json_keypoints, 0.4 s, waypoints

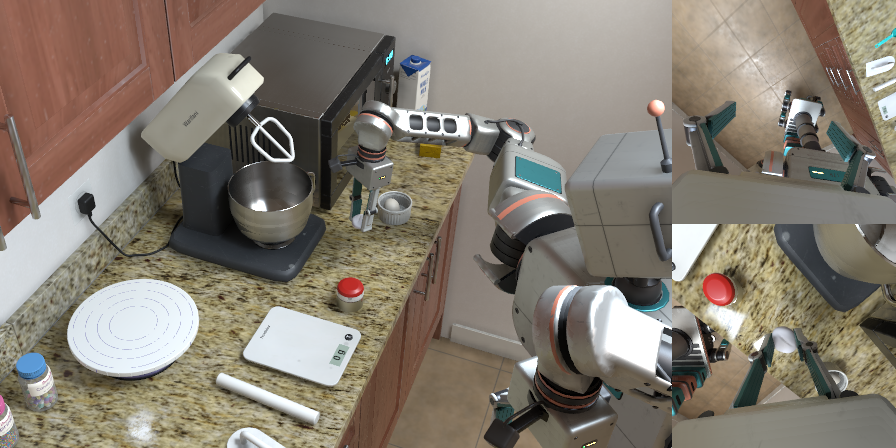R 215 -666 1047, 10 0 -100, 19 -98 2, 35. L 450 289 1444, 0 0 -100, 0 -100 0, 144. Camera 876 674 2262, -31 -70 -64, -92 40 2
{"right": {"points": [203.1, -665.1, 1166.1, 209.6, -638.8, 1046.1, 220.0, -692.4, 1047.3]}, "left": {"points": [450.3, 288.7, 1563.9, 450.3, 206.8, 1443.8, 450.4, 370.8, 1443.9]}}

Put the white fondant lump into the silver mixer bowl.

{"right": {"points": [219.1, -719.0, 1266.2, 278.3, -702.5, 1159.6, 273.2, -756.7, 1162.3]}, "left": {"points": [450.5, 288.6, 1563.9, 450.4, 206.6, 1443.8, 450.5, 370.6, 1443.9]}}
